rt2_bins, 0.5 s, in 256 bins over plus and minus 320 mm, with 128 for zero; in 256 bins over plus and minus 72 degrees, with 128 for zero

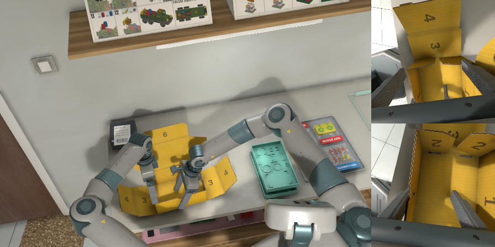R 614 109 20, 4 38 -93, 98 -18 -4, 82. L 659 205 99, -10 2 -99, 98 -14 -11, 128. Base. Camera -237 334 1473, 63 -21 -75, -40 -91 -7

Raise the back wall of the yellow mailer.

0 128 128 128 128 128 128 92 125 128 120 124 105 128 28 128 128 128
